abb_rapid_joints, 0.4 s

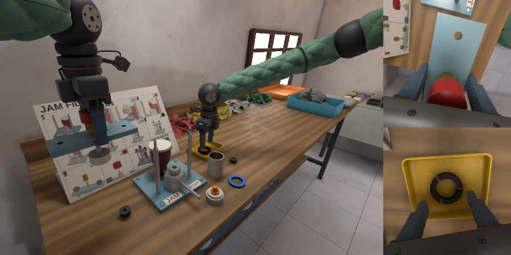R joints 67 38 -96 84 -108 68 -145, 813 -213 48, 0 0 -100, 27 -96 0, 61. L joints 74 50 -87 109 76 -84 -30, 726 219 262, 0 0 -100, -100 0 0, 58. Torso joints 888. Base. Camera 330 309 443, 68 -61 -42, -66 -75 2
T_ROB_R: MoveAbsJ [67.0,38.1,-96.2,84.5,-107.8,67.8,-145.0], vmax, fine, tool0;
T_ROB_R: g_MoveTo 60.5;
T_ROB_L: MoveAbsJ [73.8,49.6,-87.1,109.4,76.5,-84.4,-29.8], vmax, fine, tool0;
T_ROB_L: g_MoveTo 57.8;
Set_torso [888.5];
Set_base [0.0,0.0,0.0];

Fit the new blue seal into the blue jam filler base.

T_ROB_R: MoveAbsJ [66.7,44.7,-98.7,98.6,-112.3,68.0,-146.8], vmax, fine, tool0;
T_ROB_R: g_MoveTo 29.5;
T_ROB_L: MoveAbsJ [73.9,49.6,-87.1,109.4,76.5,-84.5,-29.8], vmax, fine, tool0;
T_ROB_L: g_MoveTo 47.8;
